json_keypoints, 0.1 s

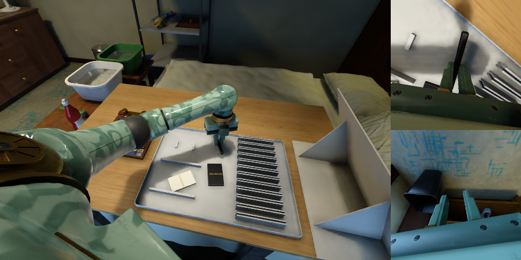R 23 -443 456, 10 -41 -91, 79 59 -18, 30. L 546 267 824, 0 0 -100, 78 -63 0, 11. Base. Head 39 46. Camera 135 50 1360, 54 44 -72, 63 -78 0
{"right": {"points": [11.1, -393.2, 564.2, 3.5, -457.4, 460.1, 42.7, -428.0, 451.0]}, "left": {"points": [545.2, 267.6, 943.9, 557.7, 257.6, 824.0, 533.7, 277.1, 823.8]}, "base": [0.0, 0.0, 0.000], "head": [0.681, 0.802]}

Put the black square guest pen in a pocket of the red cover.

{"right": {"points": [10.9, -393.0, 564.3, 3.4, -457.2, 460.2, 42.5, -427.8, 451.1]}, "left": {"points": [517.0, 297.4, 960.4, 528.3, 291.0, 840.7, 511.1, 301.8, 840.2]}, "head": [0.679, 0.803]}
